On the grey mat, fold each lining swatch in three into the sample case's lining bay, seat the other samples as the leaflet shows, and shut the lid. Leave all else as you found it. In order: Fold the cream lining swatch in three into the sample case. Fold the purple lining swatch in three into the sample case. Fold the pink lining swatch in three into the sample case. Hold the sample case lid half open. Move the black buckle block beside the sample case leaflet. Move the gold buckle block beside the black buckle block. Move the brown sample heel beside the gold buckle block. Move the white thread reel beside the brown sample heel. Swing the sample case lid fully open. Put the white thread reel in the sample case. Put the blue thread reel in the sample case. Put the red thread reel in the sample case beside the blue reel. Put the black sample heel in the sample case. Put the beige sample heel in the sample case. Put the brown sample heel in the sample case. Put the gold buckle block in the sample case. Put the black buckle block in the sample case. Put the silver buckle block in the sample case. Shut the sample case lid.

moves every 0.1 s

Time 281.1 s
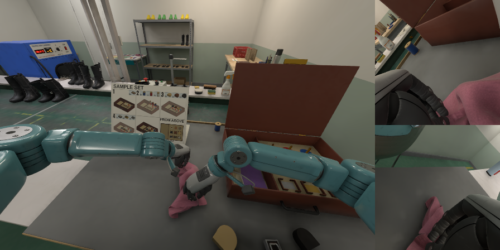C537 R510613300500600501402500481001t516541622i521557624m504557625e601570286 L495614332500600500439500421000t516457622i521444625m504446623e410551296 E500537

R498485499499502499500 L499485501500503500500
R498485498 L498484502500504500500
R498484498500501500500 L498484502499504500500
R498484497500502500500 L498484502499504500500
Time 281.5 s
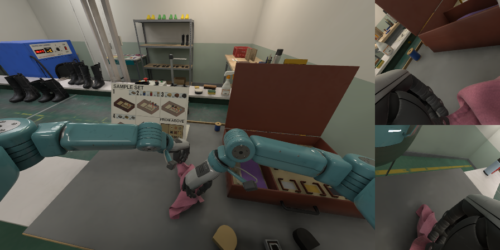C537 R509607299501600500401501483001t516541622i521557624m505557625e600567288 L494607332500600499435499424000t516457622i521444625m504446623e409547296 E500537

R497486496 L498485502500504500500
R498488497 L498488502500503500500
R499493499 L499493501
hold
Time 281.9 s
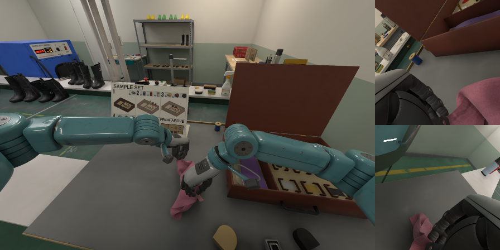C537 R508603298501600500401501484001t516541622i521557624m505557625e600564289 L494603333500600500432499427000t516457622i521444625m504446623e407544295 E500537

hold
hold
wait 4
R499497499500501500500 L500498501500502500500e500494500
R498494498 L500494502500505500500
